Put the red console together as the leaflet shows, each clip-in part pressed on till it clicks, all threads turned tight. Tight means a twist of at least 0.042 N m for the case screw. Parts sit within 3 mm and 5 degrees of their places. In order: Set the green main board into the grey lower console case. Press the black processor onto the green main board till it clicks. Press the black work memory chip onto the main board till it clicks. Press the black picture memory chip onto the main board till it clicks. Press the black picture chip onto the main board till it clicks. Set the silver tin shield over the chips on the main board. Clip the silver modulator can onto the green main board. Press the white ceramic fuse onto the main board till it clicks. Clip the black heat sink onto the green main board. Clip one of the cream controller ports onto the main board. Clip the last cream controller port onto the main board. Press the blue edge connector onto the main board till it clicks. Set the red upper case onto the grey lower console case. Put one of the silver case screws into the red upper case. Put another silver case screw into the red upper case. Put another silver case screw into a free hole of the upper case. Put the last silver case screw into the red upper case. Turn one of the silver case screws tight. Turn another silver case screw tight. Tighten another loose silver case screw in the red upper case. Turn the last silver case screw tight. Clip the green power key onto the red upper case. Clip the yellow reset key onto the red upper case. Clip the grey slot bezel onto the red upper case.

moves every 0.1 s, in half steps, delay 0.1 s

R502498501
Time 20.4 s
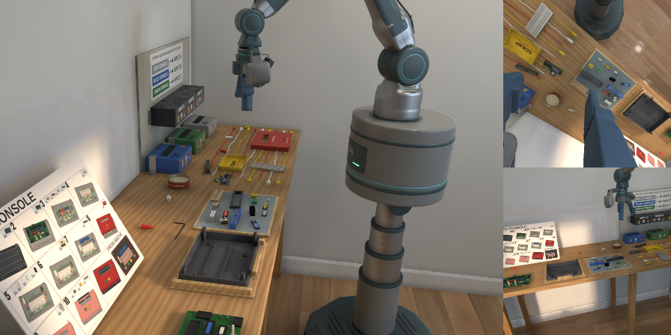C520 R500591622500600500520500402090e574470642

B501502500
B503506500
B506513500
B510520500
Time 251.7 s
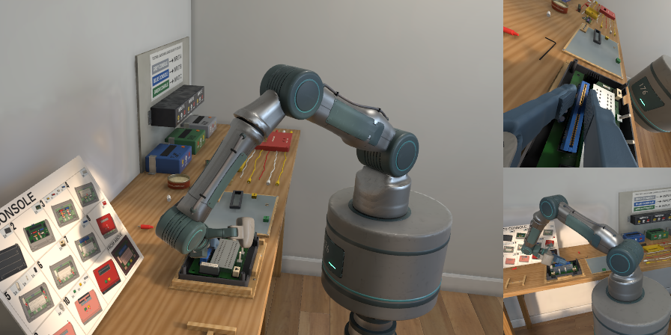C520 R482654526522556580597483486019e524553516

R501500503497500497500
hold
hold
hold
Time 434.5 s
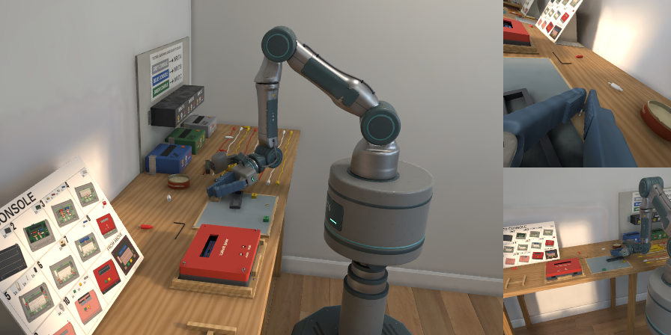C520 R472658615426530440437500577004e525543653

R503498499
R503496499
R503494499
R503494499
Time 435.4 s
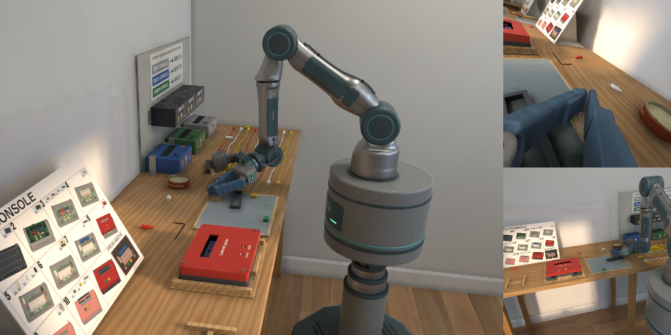C520 R472657615426531440437500577003e526542653

hold
R503496499
R503494499500500500511
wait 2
R501496498
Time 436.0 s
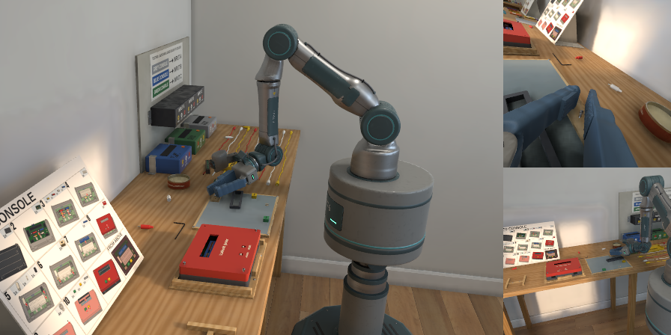C520 R472656615426531440437500577014e526542653

hold
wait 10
R506496505498506499500
R511496510497510497493
R508496506
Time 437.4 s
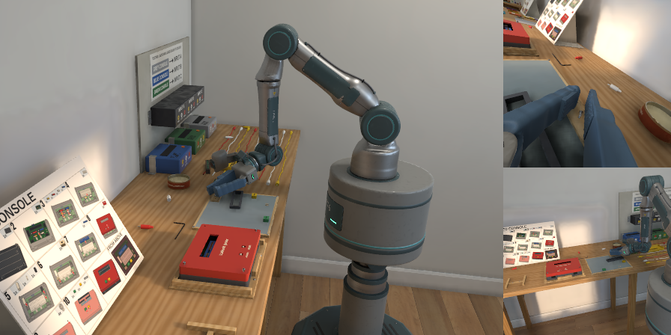C520 R472656616425531442439501579014e527541653

R504498502
hold
hold
R503500499
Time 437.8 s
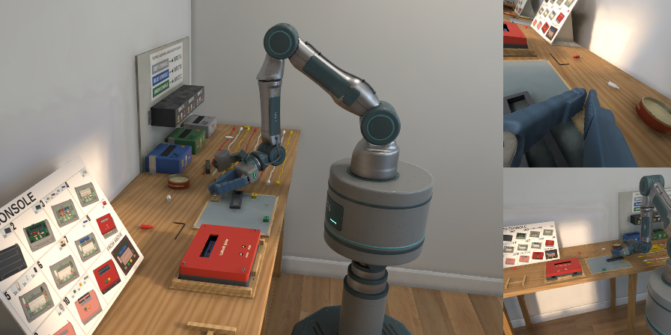C520 R473656616424531443440502580003e527541653

R501504498
R501504498
R501504498
R503502499
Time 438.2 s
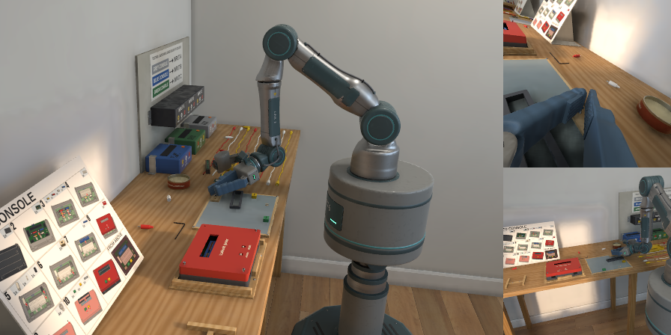C520 R472657616424531443440502580003e526542653

R503502499
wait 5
R501500498
hold
R499500497
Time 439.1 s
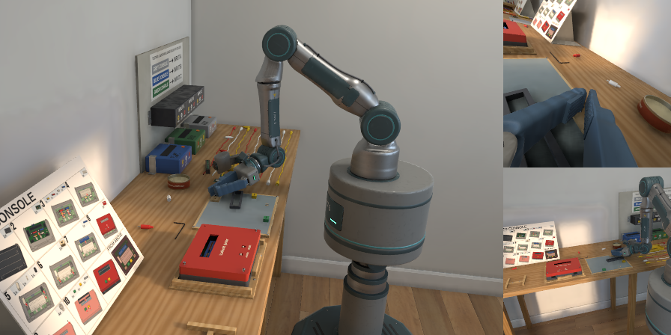C520 R473658616424531443440502580003e526543653

hold
R498500495
hold
R500500496
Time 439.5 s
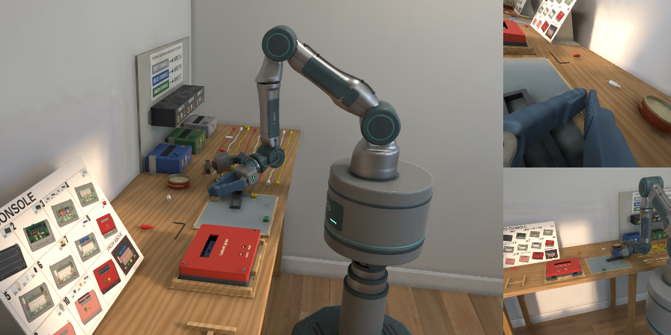C520 R472658616424531443440502580002e526543652

R499500497
R497500497
hold
hold
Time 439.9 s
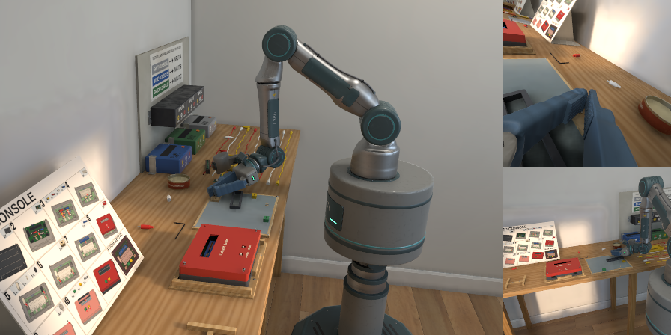C520 R472658616424531443440502580002e526543652

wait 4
R499500497
hold
R497500497
hold
R498500495
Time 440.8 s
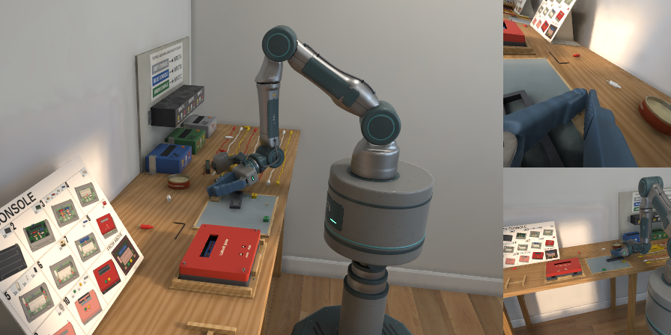C520 R471658615424531443440502580002e526543652

hold
R498500495
hold
hold
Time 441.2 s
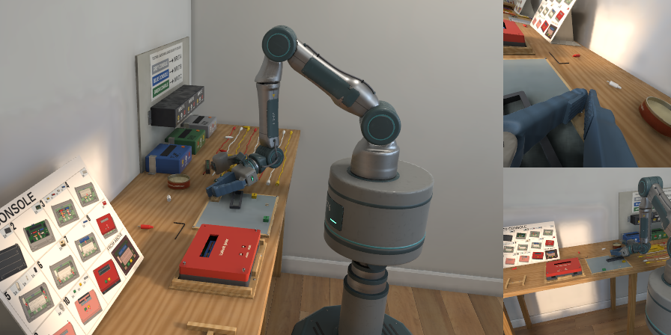C520 R471658615424531443440502580002e525543651

hold
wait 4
R502498501
hold
R504496502
